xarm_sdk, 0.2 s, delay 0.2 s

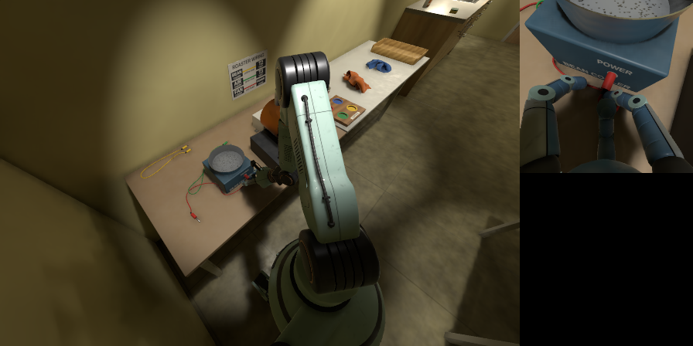R 404 -134 46, 69 23 -69, 0 -95 -31, 27, tips 0 -40 144, -2 3 142, 18 -10 95. Base. Camera 25 159 772, 42 -39 -82, -68 -73 0
arm.set_servo_cartesian([403.9, -134.5, 45.7, -155.5, -40.7, -16.7])
arm.set_gripper_position(160)
arm.move_thumb(0.0, -40.4, 144.5)
arm.move_index(-1.9, 2.9, 142.3)
arm.move_middle(17.7, -10.2, 95.2)
base.move(0.0, 0.0, 0.0)

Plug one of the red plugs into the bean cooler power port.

arm.set_servo_cartesian([394.0, -147.4, 68.4, -156.4, -40.3, -17.0])
arm.set_gripper_position(186)
arm.move_thumb(0.0, -41.0, 144.5)
arm.move_index(3.6, -8.1, 138.6)
arm.move_middle(17.6, -9.9, 95.8)
base.move(0.1, 0.1, 0.0)
